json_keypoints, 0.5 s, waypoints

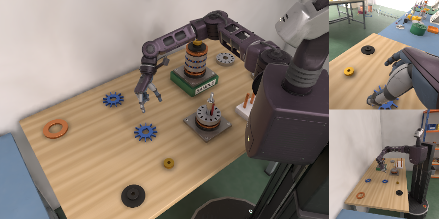R 450 -181 169, -43 31 -85, 58 81 0, 49, tips 13 -3 104, 12 81 105, 5 37 62, -8 34 56, -18 33 50. Base. Camera 269 521 891, 13 -68 -72, -98 -18 0
{"arm": {"points": [502.2, -218.0, 270.8, 430.1, -209.4, 169.3, 470.1, -153.2, 169.1], "thumb": [12.9, -2.7, 104.4], "index": [12.4, 81.0, 105.1], "middle": [5.1, 36.7, 62.5], "ring": [-8.2, 33.7, 55.6], "little": [-17.8, 32.8, 49.9]}, "base": [0.0, 0.0, 0.000]}

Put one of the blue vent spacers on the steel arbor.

{"arm": {"points": [499.2, -216.4, 272.7, 427.5, -207.7, 170.9, 467.3, -152.0, 170.8], "thumb": [12.9, -2.6, 104.4], "middle": [5.2, 36.8, 62.1], "ring": [-8.2, 33.7, 55.7], "little": [-17.8, 32.8, 50.5]}, "base": [28.2, -20.7, 0.051]}
